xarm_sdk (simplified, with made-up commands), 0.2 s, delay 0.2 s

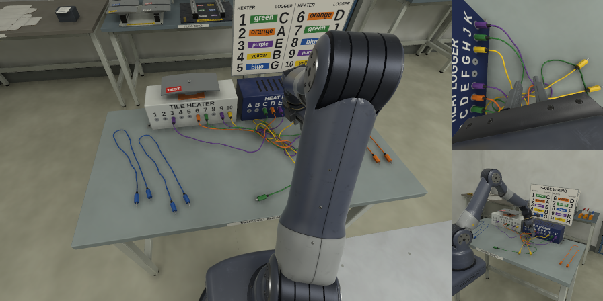R 551 -197 98, 13 -36 -92, -94 -35 0, 25. Base. Head -9 50. Camera 17 160 648, 63 -11 -77, -15 -99 1
arm.set_servo_cartesian([550.8, -197.0, 97.6, -179.9, -22.4, -69.8])
arm.set_gripper_position(197)
base.move(0.0, 0.0, 0.0)
head.move(-8.7, 50.4)

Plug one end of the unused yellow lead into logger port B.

arm.set_servo_cartesian([500.0, -221.2, 95.3, -180.1, -21.8, -100.1])
